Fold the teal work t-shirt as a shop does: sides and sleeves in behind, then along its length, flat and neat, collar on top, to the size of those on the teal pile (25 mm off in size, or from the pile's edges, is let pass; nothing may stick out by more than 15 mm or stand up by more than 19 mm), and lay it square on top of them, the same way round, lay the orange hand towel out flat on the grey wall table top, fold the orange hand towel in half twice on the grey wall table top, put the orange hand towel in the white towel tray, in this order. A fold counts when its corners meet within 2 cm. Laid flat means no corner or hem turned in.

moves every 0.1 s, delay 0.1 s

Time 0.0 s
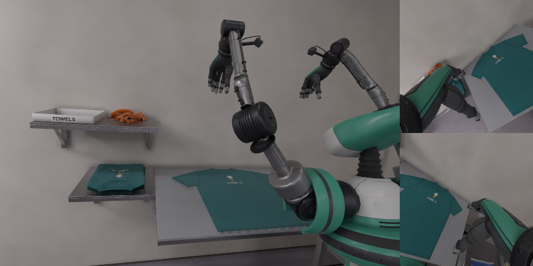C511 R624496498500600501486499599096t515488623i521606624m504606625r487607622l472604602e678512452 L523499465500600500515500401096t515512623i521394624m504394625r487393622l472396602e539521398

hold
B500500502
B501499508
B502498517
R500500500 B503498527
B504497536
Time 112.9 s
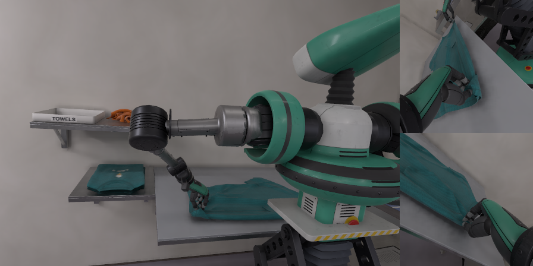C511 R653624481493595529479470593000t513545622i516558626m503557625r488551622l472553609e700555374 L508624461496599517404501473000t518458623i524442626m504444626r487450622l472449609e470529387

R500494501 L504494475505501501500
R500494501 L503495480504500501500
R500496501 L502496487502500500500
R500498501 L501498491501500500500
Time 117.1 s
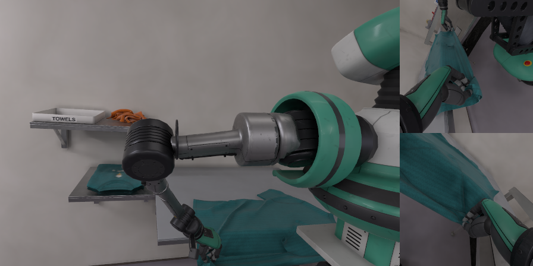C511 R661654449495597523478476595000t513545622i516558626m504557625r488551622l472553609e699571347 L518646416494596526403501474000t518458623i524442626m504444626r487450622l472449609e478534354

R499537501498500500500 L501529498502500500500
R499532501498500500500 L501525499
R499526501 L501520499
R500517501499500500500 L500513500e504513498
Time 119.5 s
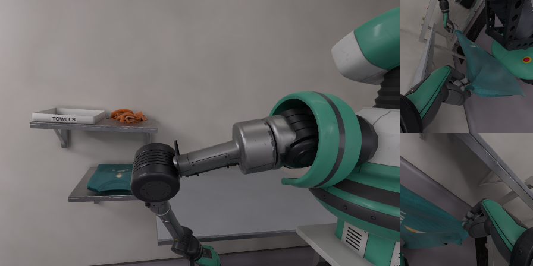C511 R660675449495598519478480596000t513545622i516558626m504557625r488551622l472553609e691581354 L519662415493596528404501474000t518458623i524442626m504444626r487450622l472449609e481546357

hold
hold
hold
hold
hold
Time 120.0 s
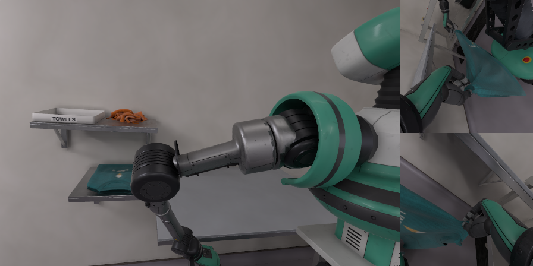C511 R660675449495598519478480596000t513545622i516558626m504557625r488551622l472553609e691581354 L519662415493596528404501474000t518458623i524442626m504444626r487450622l472449609e481546357

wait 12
R500495500 L500496499
R501489500 L500490499
R501478499501500500500 L500481500
R501468498502500500500 L499472501e495481487
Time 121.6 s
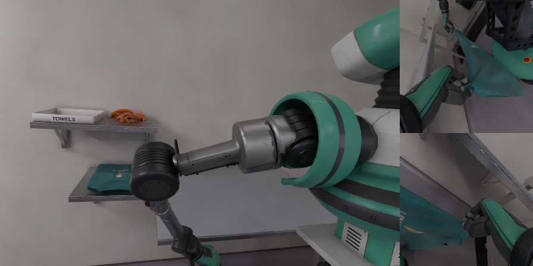C511 R660673449495598519478480596000t513545622i516558626m504557625r488551622l472553609e692580353 L519661415493596528404501474000t518458623i524442626m504444626r487450622l472449609e481544357

R501458498502500500500 L499463500
R502451499503500500500e522476488 L499457499500501500500
R502448499e522473488 L500454501
R502449499503500501500e519474489 L500455501
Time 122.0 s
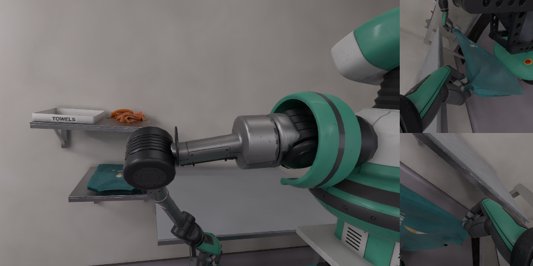C511 R660657449495597522478477595000t513545622i516558626m504557625r488551622l472553609e699572348 L518647415493596529403501474000t518458623i524442626m504444626r487450622l472449609e479535351

R501451499e516475490 L499458501500500500500
R501455500503500500500e514477492 L499462501
R501459500e511479493 L499465502
R501464500502500500500e510481494 L500469501
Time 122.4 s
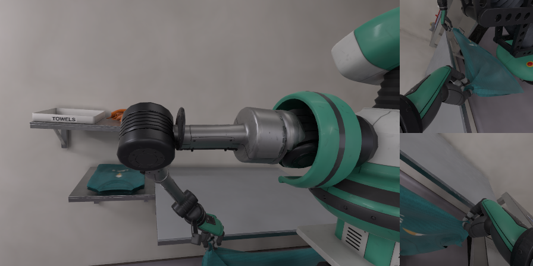C511 R661637448494596526479474594000t513545622i516558626m504557625r488551622l472553609e706562344 L518630415493595529403501474000t518458623i524442626m504444626r487450622l472449609e479523344

R501469500 L500474501
R501473500501500500500 L500479502
R500479501501500500500 L499484502
R500485501 L499489503
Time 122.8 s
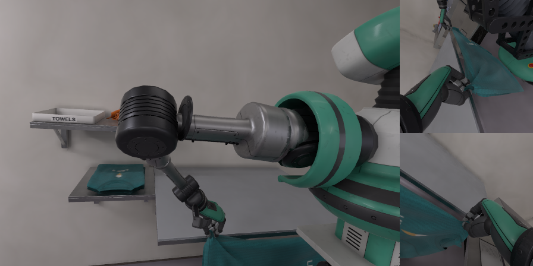C511 R661624448494596528478472593000t513545622i516558626m504557625r488551622l472553609e710555343 L519619416493596529403501474000t518458623i524442626m504444626r487450622l472449609e480517340

R499490505 L499493507
R498492509 L498496513500499500500
R497493517 L495497521499498499500
R496494523 L494498529499497499500
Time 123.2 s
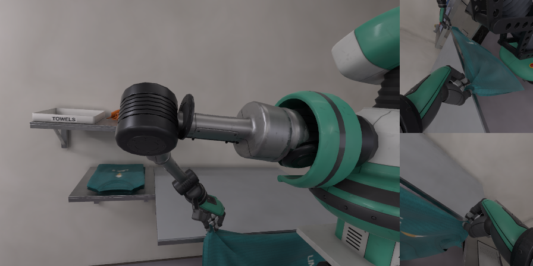C511 R660619450494596528478471593000t513545622i516558626m504557625r488551622l472553609e711554344 L518616418493596529403501474000t518458623i524442626m504444626r487450622l472449609e480517340

R495495529 L493498536498496499500
R494496532 L492498540498496499500
R493497534 L492498542498496498500
R493498534e507515538 L492498542499496499500
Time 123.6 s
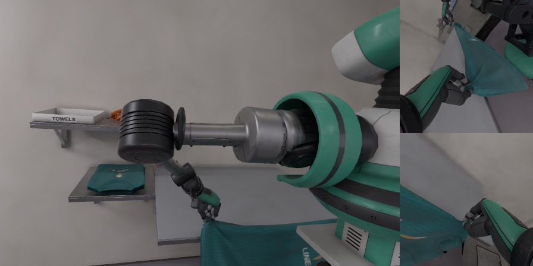C511 R658617460494596528479471593000t513545622i516558626m504557625r488551622l472553609e715560356 L515615432494596526405502469000t518458623i524442626m504444626r487450622l472449609e478524347

R494498532 L492499540499497499500
R494499529 L492499537499497499500
R494499527 L493499534
R494500527 L494500533500498500500
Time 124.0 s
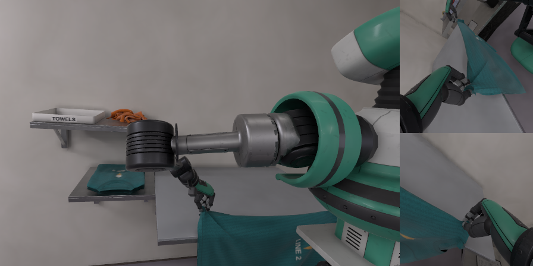C511 R655616473494596528479471593000t513545622i516558626m504557625r488551622l472553609e716566370 L511615448495597524406504465000t518458623i524442626m504444626r487450622l472449609e478533357

R494500527500499500500 L494501533499498500500
R494501527 L494502534499497500500
R494502527499500500500 L493503533
R494502527 L493503533500498499500
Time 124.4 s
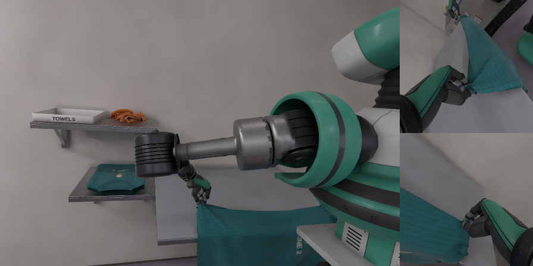C511 R652616484494596528478472593000t513545622i516558626m504557625r488551622l472553609e714570381 L508615461495597522407504462000t517458623i524442626m504444626r487450622l472449609e480540367

R494502527499500500500 L493503533500498499500
R494503528499500500500 L494504533499498500500
R494504528498500500500e491505528 L494505533499498500500
R494505528498500499500 L494506534500498500500
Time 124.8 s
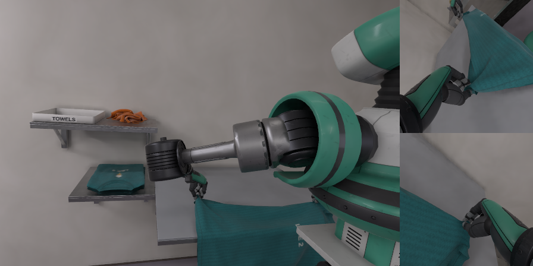C511 R650618495494596526478474594000t513545622i516558626m504557625r488551622l472553609e710574392 L505617474496598521408505460000t517458623i524442626m504444626r487450622l472449609e484546379

R494505528498500499500 L493506534500498500500
R493506527498500500500 L493507533500498500500e521505535
R494505527498500500500 L493507533
R494506526498500500500 L494507532500499501500
